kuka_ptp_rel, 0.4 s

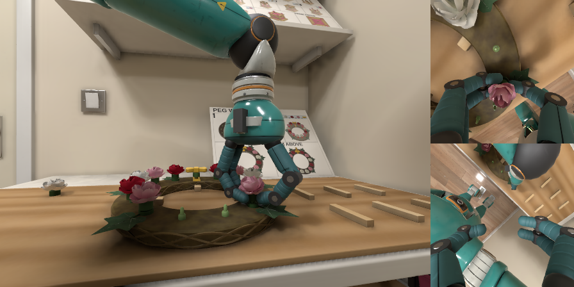R joints 158 74 -75 115 142 -106 129, 299 -143 1169, -1 1 -100, 70 -71 -1, 49, tips 0 -33 130, 12 32 131, -12 32 131. L joints 141 25 -98 92 -65 70 -50, 411 -108 892, 0 0 -100, -75 -66 0, 7, tips 0 16 129, 12 -8 131, -12 -8 131. Torso joints 383. Base. Head -9 0. Camera 184 -15 979, 99 -16 0, -16 -99 0

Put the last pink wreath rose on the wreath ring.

R: GRIP(49.2)
L: PTP_REL {A1 0.02, A2 0.01, A3 0.00, A4 0.06, A5 -0.01, A6 -0.02, A7 0.05}
L: GRIP(19.3)
L: SET_thumb({thumb_x 0.0, thumb_y 8.5, thumb_z 0.0})
L: SET_index({index_x 0.0, index_y -10.1, index_z 0.0})
L: SET_middle({middle_x 0.0, middle_y -10.7, middle_z 0.9})
